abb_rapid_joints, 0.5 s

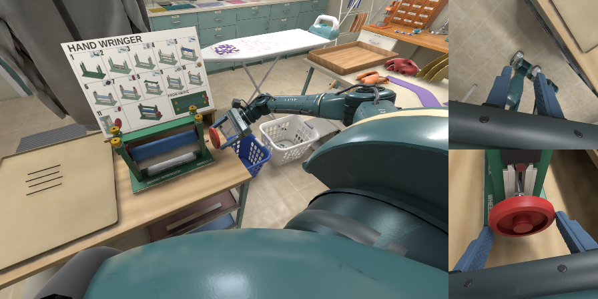R joints 56 63 -80 72 -33 54 65, 513 -312 70, 28 78 -56, 95 -16 26, 85. L joints 110 74 -91 127 105 -102 -98, 334 299 288, 0 2 -100, 46 -89 -1, 32. Torso joints 421. Base. Head -35 48. Camera 94 -46 547, 55 -39 -74, -58 -82 0
T_ROB_R: MoveAbsJ [56.3,63.3,-80.4,71.8,-33.3,53.8,65.1], vmax, fine, tool0;
T_ROB_R: g_MoveTo 84.9;
T_ROB_L: MoveAbsJ [110.2,74.4,-91.0,127.1,105.1,-102.1,-98.5], vmax, fine, tool0;
T_ROB_L: g_MoveTo 32.0;
Set_torso [421.1];
Set_base [0.0,0.0,0.0];
Set_head [-35.2,47.9];

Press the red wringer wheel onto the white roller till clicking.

T_ROB_R: MoveAbsJ [56.7,62.1,-81.0,71.2,-33.3,53.6,64.7], vmax, fine, tool0;
T_ROB_R: g_MoveTo 75.4;
T_ROB_L: MoveAbsJ [110.1,74.5,-91.0,127.1,104.9,-101.9,-98.5], vmax, fine, tool0;
Set_base [0.1,0.2,0.0];
Set_head [-35.1,47.9];
